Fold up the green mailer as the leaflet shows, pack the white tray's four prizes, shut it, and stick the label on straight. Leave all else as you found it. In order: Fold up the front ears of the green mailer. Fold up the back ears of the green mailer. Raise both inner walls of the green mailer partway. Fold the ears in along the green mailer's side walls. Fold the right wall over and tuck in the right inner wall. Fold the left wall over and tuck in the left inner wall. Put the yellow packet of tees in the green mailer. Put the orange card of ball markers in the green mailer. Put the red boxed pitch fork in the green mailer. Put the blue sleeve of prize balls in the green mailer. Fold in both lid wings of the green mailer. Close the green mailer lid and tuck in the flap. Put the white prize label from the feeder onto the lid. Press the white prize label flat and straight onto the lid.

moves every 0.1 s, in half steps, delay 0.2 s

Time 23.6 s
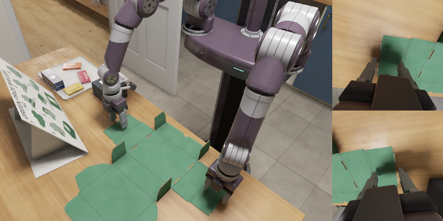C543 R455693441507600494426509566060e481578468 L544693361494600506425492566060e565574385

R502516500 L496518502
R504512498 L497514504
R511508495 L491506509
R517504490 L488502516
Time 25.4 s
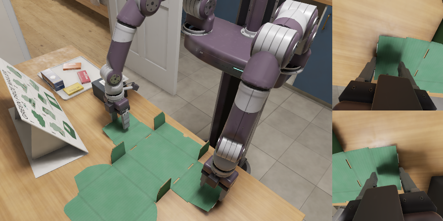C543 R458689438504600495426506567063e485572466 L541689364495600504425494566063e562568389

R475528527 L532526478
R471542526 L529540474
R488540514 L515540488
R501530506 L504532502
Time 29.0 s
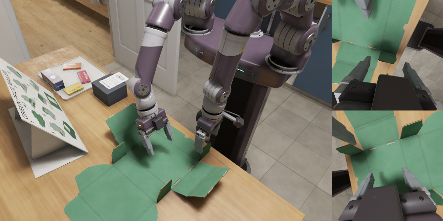C543 R501683396532590472431502428082e505581452 L539681402500600500565500576093e552558412

hold
R502498502
L500496504
hold
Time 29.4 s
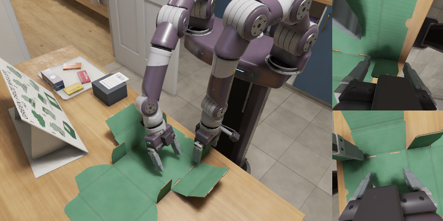C543 R507691391534589470434500425085e506587450 L539692402500600500566500575093e550565410

hold
hold
hold
hold
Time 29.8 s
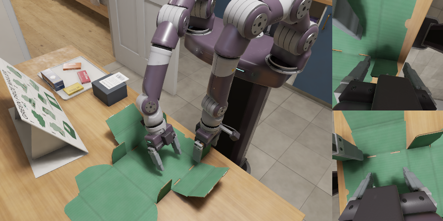C543 R507691391534589470433500425085e506587450 L539692402500600500566500575093e550565410

R502512498
R503526496
R503526496
R502520500
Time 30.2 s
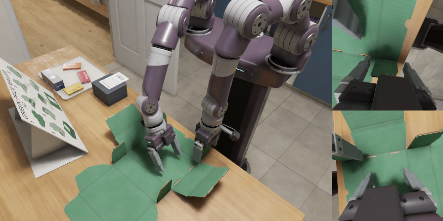C543 R507693391534589470433500425085e506590449 L539692403500600500566500575093e550565410

R500516502
R502522504 L500500498
R502524504 L492500483
L484496468
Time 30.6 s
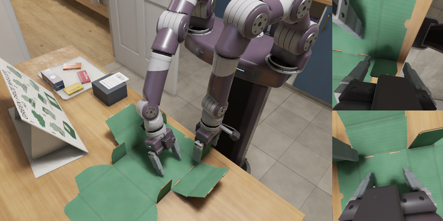C543 R507695390534589469434499425084e506592449 L539691403500600500566500575093e550566410

L487486473
L488476483
L486472486
L482468482
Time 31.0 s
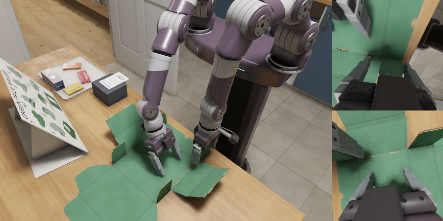C543 R507695390534589469434499425084e506592449 L537689398500600500566500575094e551564408

L475468475
L470470469
L463474464
L459480461
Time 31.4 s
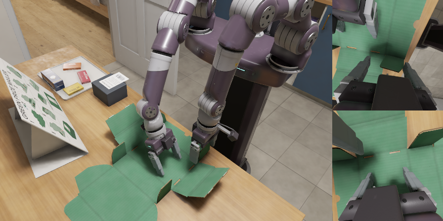C543 R507695390534589469434499425084e506593449 L534683395501600501566499575094e552560408

L457488457
L457496457
L459506457496502502500
L461514458
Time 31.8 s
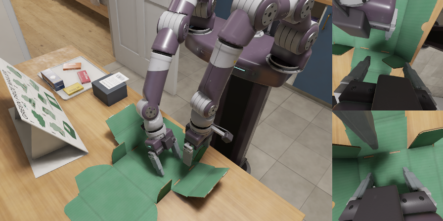C543 R507695390534589469434499425084e506592449 L527678388501600501566498575094e551560406

L463524464
L473526473
L508504503
R502520504 L545478537
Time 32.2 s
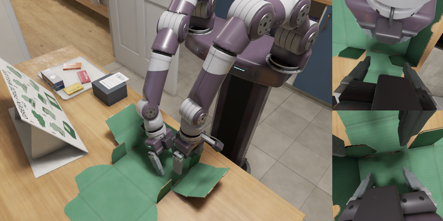C543 R507695390534589469434499425084e506592449 L519680380501600501567499574093e549566404

R502502504 L558474564
R497482508504502502503 L547480571
R465472530509500509500 L501490558500500502500
R432474553514500518504 L457498541504500503493
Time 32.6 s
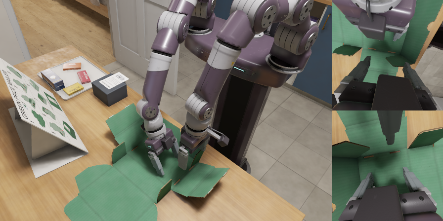C543 R507695390534589470433500425086e506590449 L527677389500600500567500575093e553556409

R414482555519500522500 L432510520514500512500
R406488536523500523500 L424520507521500522490
R404494504525500525500 L426526507523500527500
R404498475523500525503 L431528516523500527500
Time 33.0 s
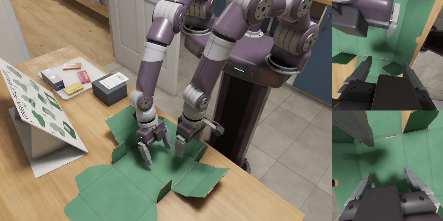C543 R492690399522595480433500426091e501583451 L517677396494600506566500575083e549560410

R403498463521500526500 L437528532521498526500
R406500469519500526500 L441530545519498524500
R420506504512500519500e474538487 L438538554517500522500e496532502
R438512538e466504504 L440542558514500518500e473562509
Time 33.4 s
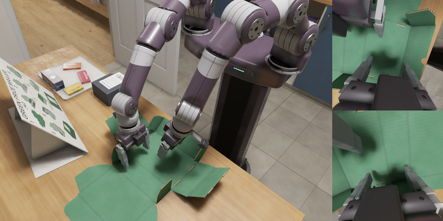C543 R471690394506600496433501425094e496594445 L503684400476595522566499575083e547571409

R464508535 L460528537509500511500
L488510516
hold
L504500500
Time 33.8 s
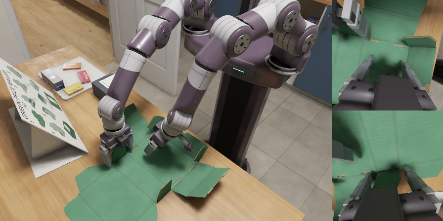C543 R460692399500600500433500425094e492594446 L492690409467590530567500575083e543579411

hold
hold
hold
hold
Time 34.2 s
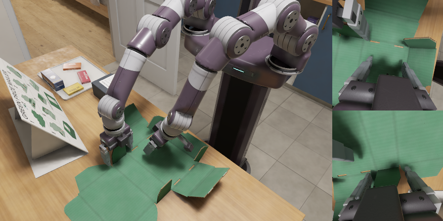C543 R460692399500600500433500425094e492594446 L492690409466589530566500575083e543579411

hold
L504514498
L505526495
L504526498
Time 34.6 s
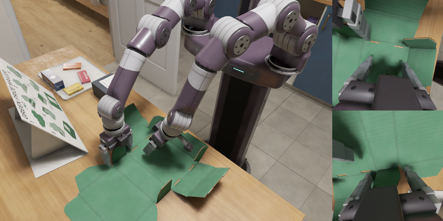C543 R460692399500600500433500425094e492594446 L492692409466589530566500575083e543581410

L502520500
L502518502
R502498504 L502522504
R511500509500502500500 L502524504
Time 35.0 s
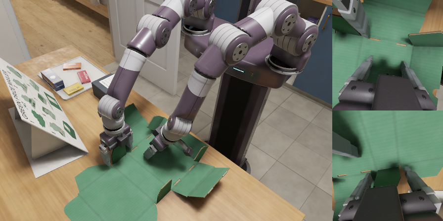C543 R460691399500600500433500425094e492594446 L492695408466589530566500575083e543584410

R518498514
R516486514
R511476511
R514472514502500498500
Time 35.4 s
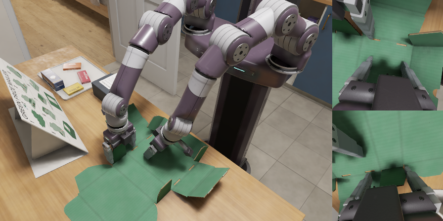C543 R463690401499600499433499426094e493589446 L492695408466589530566500575083e543585409

R519470520
R525470525
R530474529504500498481
R530480529
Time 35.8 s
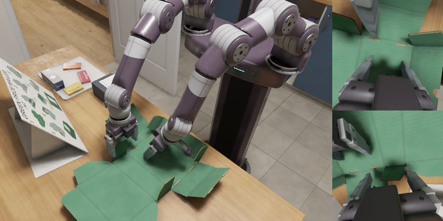C543 R466683404499600498433498426094e495580448 L492695408466589530566500575083e543585409

R528486529505500495473
R525492527
R525502525505500495480
R523506521
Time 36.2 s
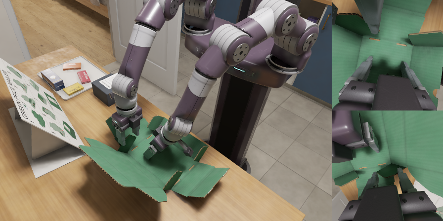C543 R471678408499600498433498426055e497572450 L492695408466589530566500575083e543585409

R523512521504500498489
R523520521
R521526522 L504516502500500498503
R514522514 L510484499498502496503
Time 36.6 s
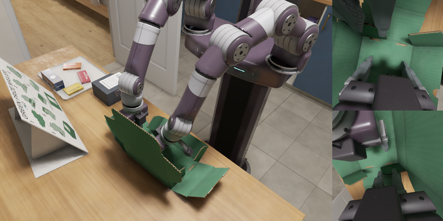C543 R476680413499600500432499426026e499570451 L492695408466589530566500575083e543585409

L521448493493502493505
L544430477482500482500
L575444467472500469503
L592460479470500465500
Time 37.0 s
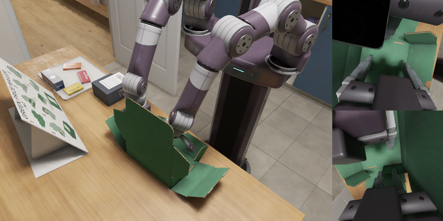C543 R477681414499600499432499426025e500570452 L498687406472593524567500574089e544574411

L598472496472500467500
L600482496477500473500
L599492486481500478500
L590504463488500487500
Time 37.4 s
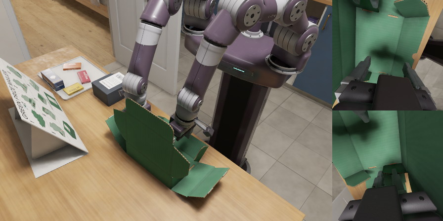C543 R477681414499600499432499426026e500570451 L518680403494600505567501575092e546560414

L572508445
L532498446500502496500
L488486453
L465482458
